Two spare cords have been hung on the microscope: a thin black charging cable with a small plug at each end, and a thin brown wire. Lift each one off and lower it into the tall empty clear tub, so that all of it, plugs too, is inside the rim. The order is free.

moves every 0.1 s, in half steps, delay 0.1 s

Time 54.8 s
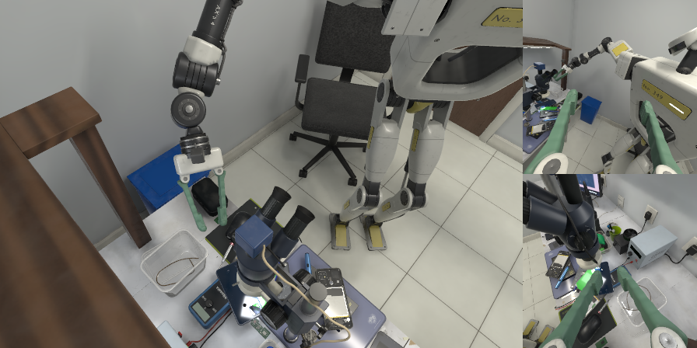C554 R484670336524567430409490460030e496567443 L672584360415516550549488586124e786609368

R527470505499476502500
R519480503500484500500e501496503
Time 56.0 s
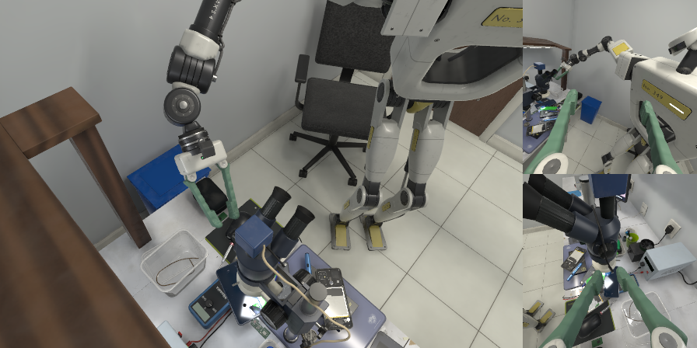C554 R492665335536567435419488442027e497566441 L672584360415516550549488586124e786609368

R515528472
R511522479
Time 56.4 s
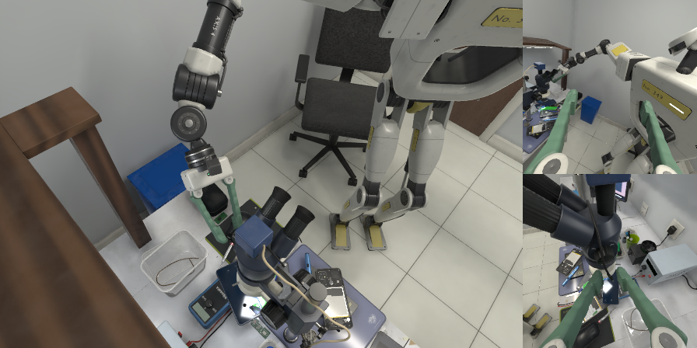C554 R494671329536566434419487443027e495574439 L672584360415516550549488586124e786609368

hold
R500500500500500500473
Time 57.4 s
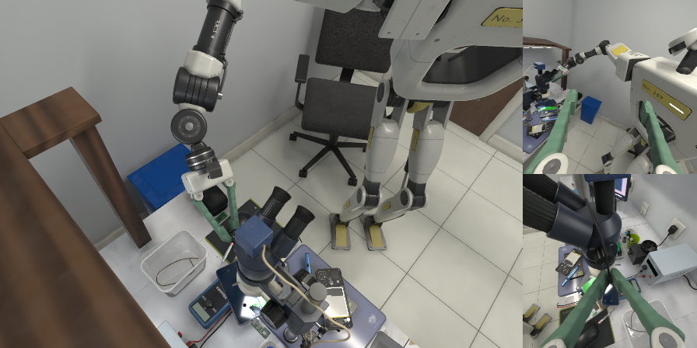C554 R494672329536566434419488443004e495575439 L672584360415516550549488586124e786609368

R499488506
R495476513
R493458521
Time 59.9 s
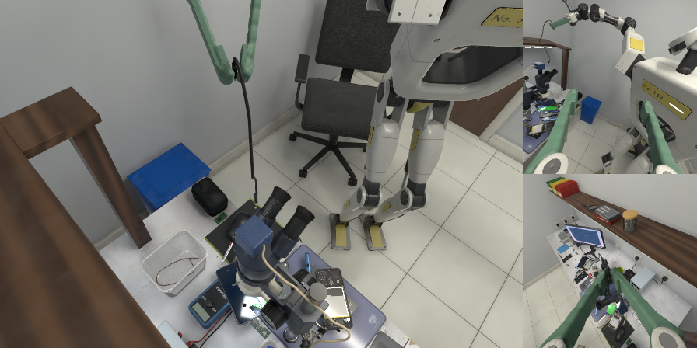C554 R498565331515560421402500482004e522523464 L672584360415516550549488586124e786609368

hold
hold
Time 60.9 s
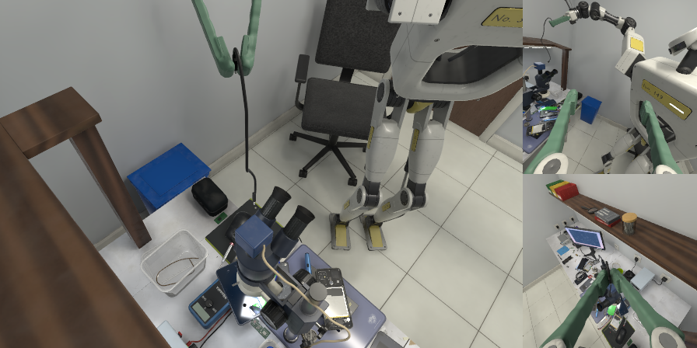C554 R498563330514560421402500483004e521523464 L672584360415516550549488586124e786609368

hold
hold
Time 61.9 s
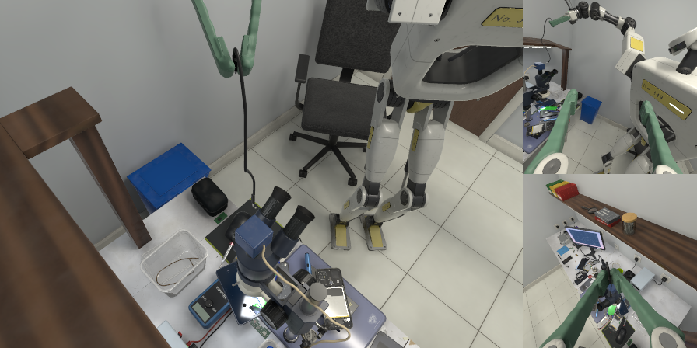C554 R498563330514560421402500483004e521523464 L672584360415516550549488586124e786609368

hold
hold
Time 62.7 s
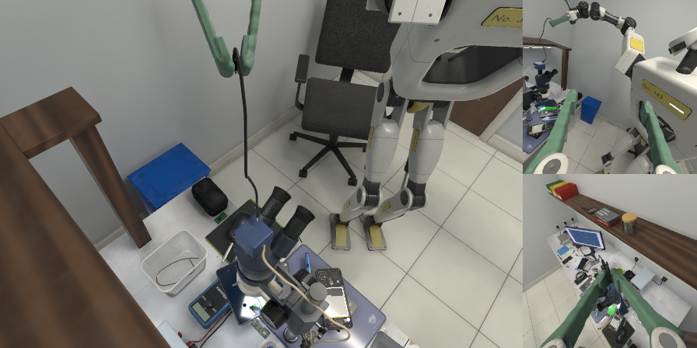C554 R498563330514560421402500483004e521523464 L672584360415516550549488586124e786609368

hold
hold
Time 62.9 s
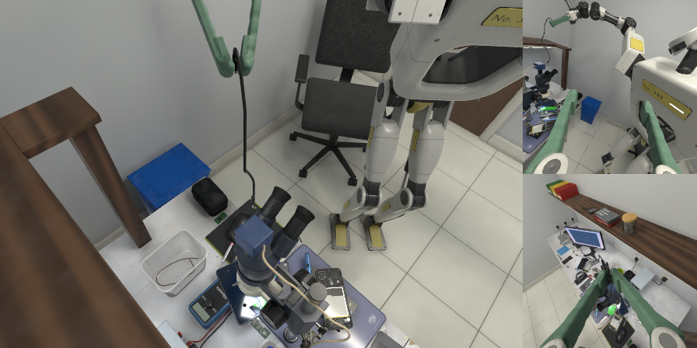C554 R498563330514560421402500483004e521523464 L672584360415516550549488586124e786609368

hold
hold
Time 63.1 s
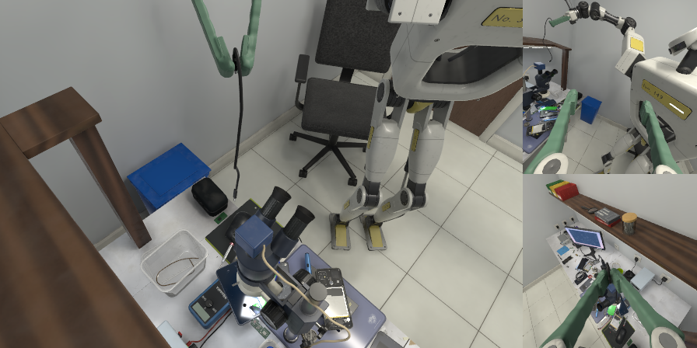C554 R498563330514560421402500483004e521523464 L672584360415516550549488586124e786609368

hold
hold
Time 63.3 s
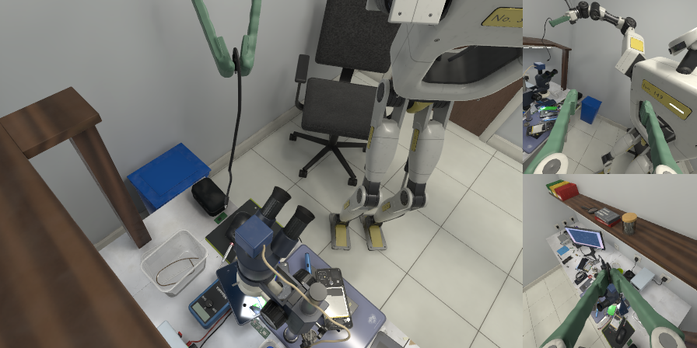C554 R498563330514560421402500483004e521523464 L672584360415516550549488586124e786609368

hold
hold
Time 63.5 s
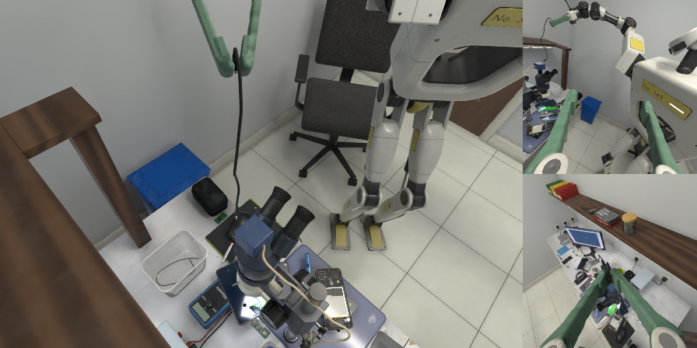C554 R498563330514560421402500483004e521523464 L672584360415516550549488586124e786609368

hold
hold
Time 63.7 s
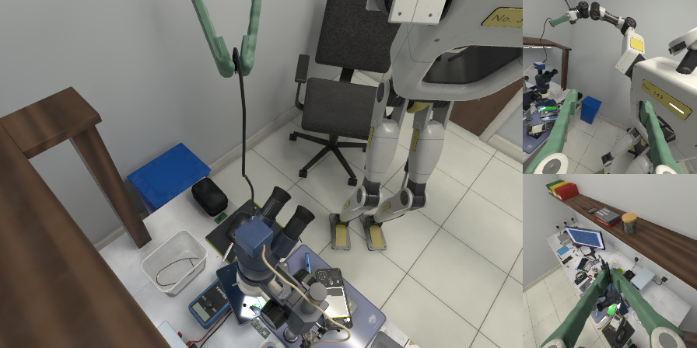C554 R498563330514560421402500483004e521523464 L672584360415516550549488586124e786609368

hold
hold
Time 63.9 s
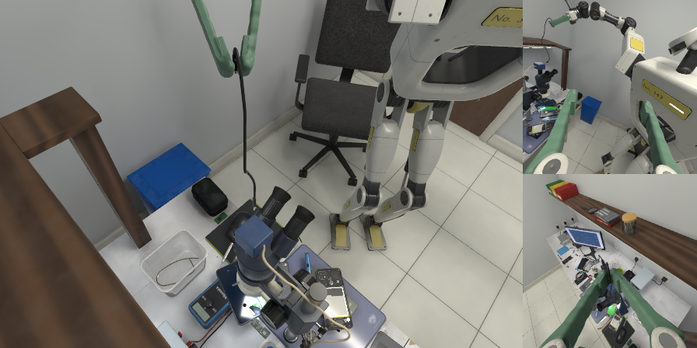C554 R498563330514560421402500483004e521523464 L672584360415516550549488586124e786609368

hold
hold
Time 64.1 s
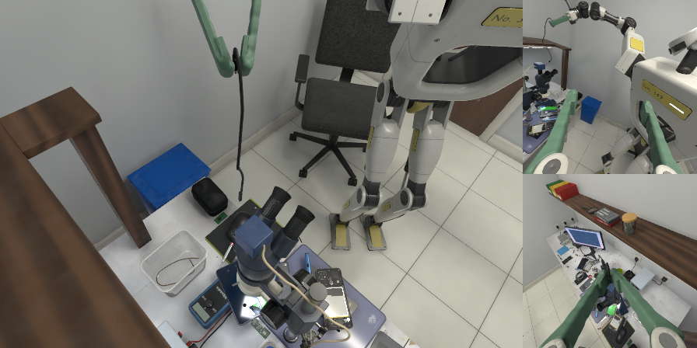C554 R498563330514560421402500483004e521523464 L672584360415516550549488586124e786609368

hold
hold
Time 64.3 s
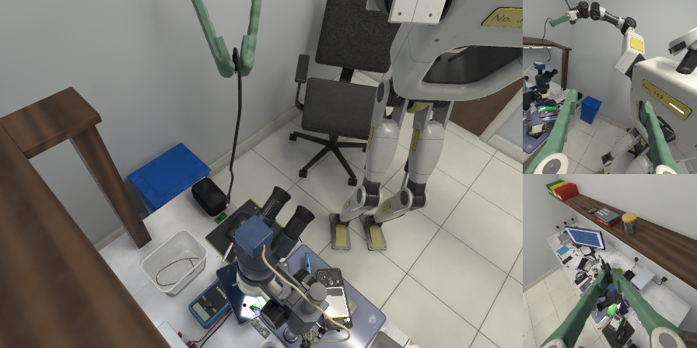C554 R498563330514560421402500483004e521523464 L672584360415516550549488586124e786609368

hold
hold
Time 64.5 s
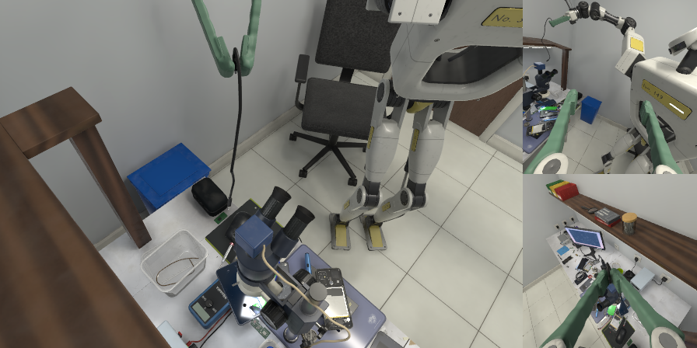C554 R498563330514560421402500483004e521523464 L672584360415516550549488586124e786609368

hold
hold
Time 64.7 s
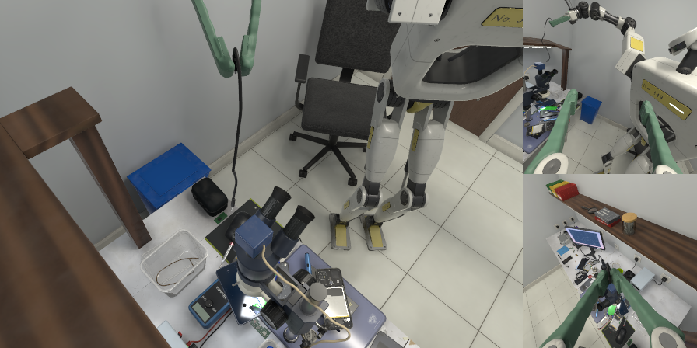C554 R498563330514560421402500483004e521523464 L672584360415516550549488586124e786609368

hold
hold
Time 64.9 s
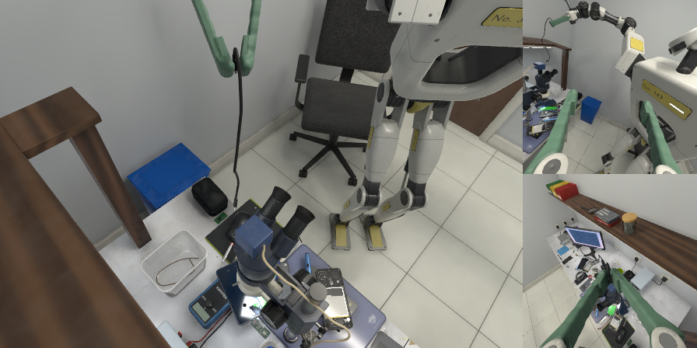C554 R498563330514560421402500483004e521523464 L672584360415516550549488586124e786609368

hold
hold
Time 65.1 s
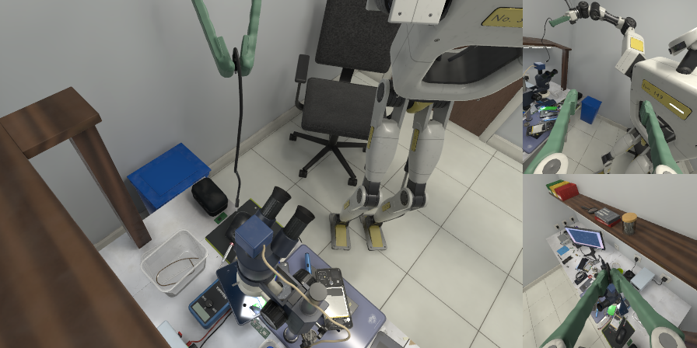C554 R498563330514560421402500483004e521523464 L672584360415516550549488586124e786609368

hold
hold
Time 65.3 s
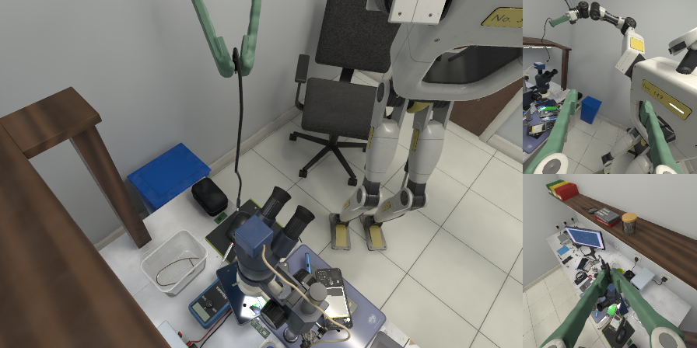C554 R498563330514560421402500483004e521523464 L672584360415516550549488586124e786609368

hold
hold
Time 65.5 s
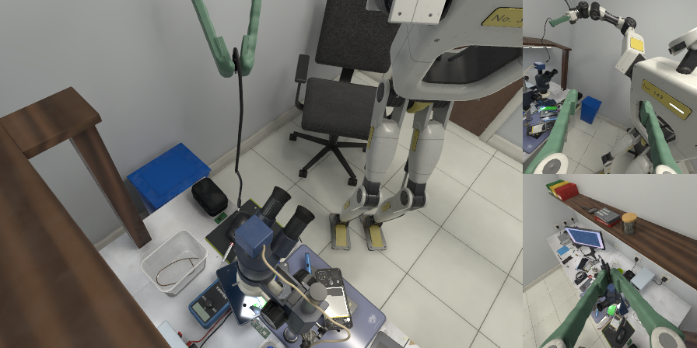C554 R498563330514560421402500483004e521523464 L672584360415516550549488586124e786609368

hold
R487506502500504500500
R472512506499508502500
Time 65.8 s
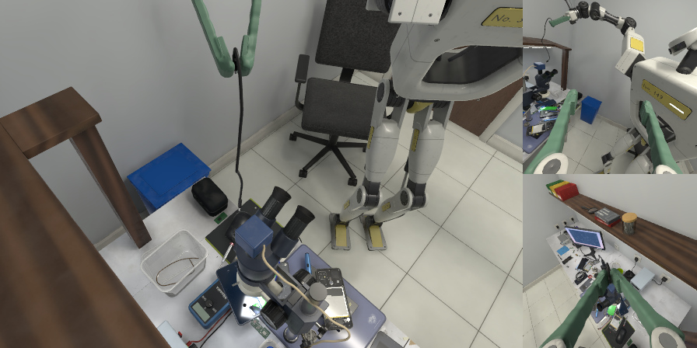C554 R498563330514560421402500483004e521523464 L672584360415516550549488586124e786609368

R450524510497514501500
R432534514496520500500
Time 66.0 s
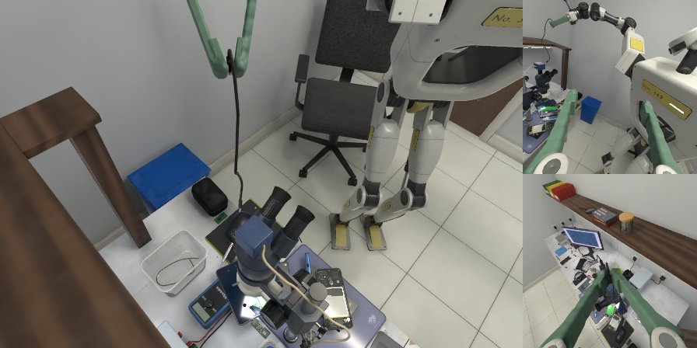C554 R495564331512560421401500485004e521524465 L672584360415516550549488586124e786609368

R415542516496526500500
R408550517495532502500
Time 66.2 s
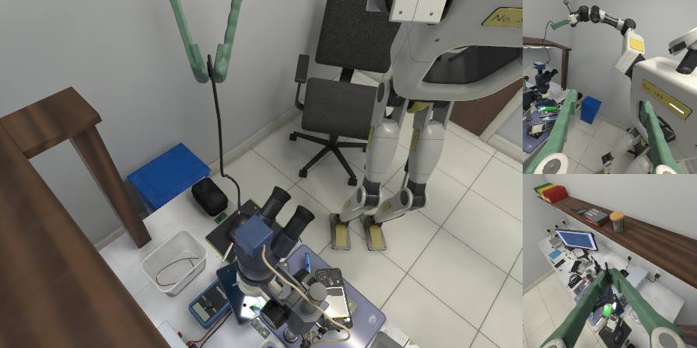C554 R488567332506558419400500492004e520526466 L672584360415516550549488586124e786609368

R411562519495534502500
R421572517497534501500
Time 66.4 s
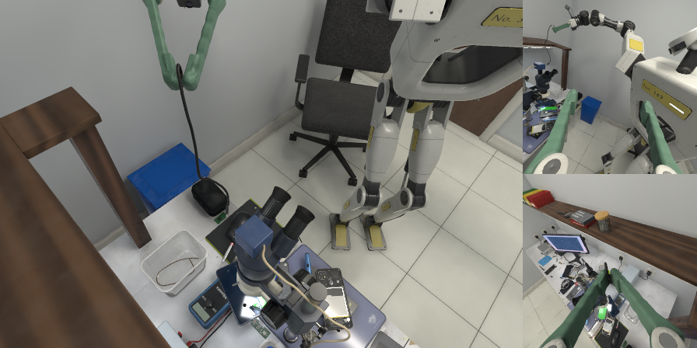C554 R478573334497557418400500504004e518528468 L672584360415516550549488586124e786609368

R436584514500534500500
R451596511503532499500
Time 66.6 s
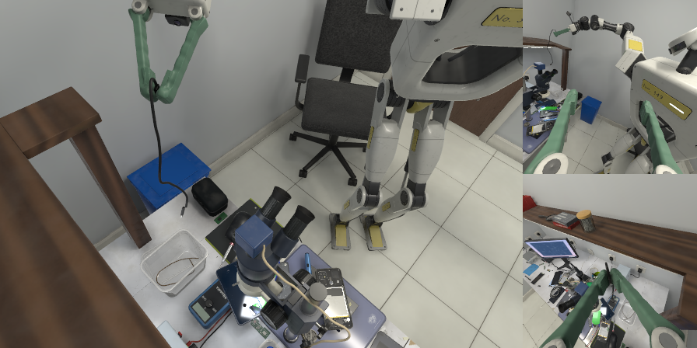C554 R469581336487555418401500516004e516531468 L672584360415516550549488586124e786609368

R470604509503530499500
R485608508504528497500
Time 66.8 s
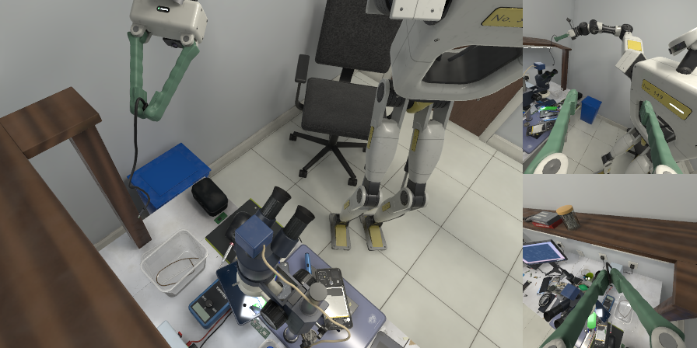C554 R463591337477556420404500528004e513534468 L672584360415516550549488586124e786609368

R495610506505528498500
R495608506505528498500
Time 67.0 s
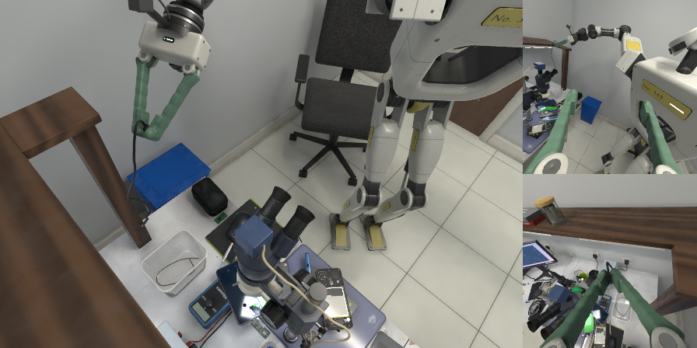C554 R461603338469557424408501538004e511537466 L672584360415516550549488586124e786609368

R495608504505528498500
R497610505505526498500
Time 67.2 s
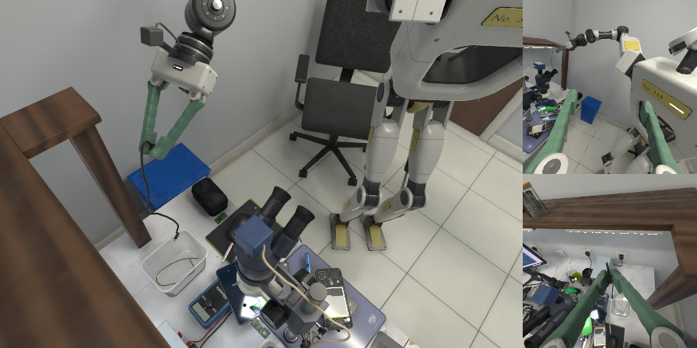C554 R461615339462559429412500548004e509539462 L672584360415516550549488586124e786609368

R497608505504524497500
R497608505505522496500
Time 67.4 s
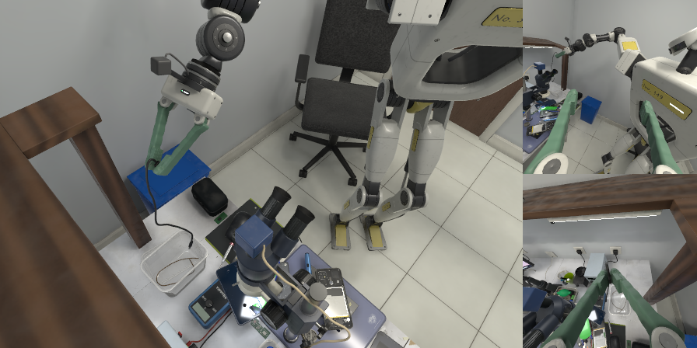C554 R460627339455560434417500556004e505544457 L672584360415516550549488586124e786609368

R499606506506518497500
R499604506506512497500
